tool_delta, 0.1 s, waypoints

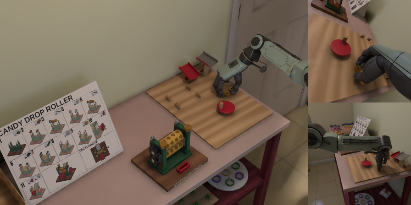R 323 1329 1598, 0 100 0, -99 0 -14, 27, tips 19 33 148, 31 79 150, 8 79 149, -13 49 80. Base. Camera 1358, 0 66 75, 100 0 0

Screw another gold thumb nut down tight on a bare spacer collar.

R501500501500500502494t500505500i500496500m500496500r500500500 B501500500
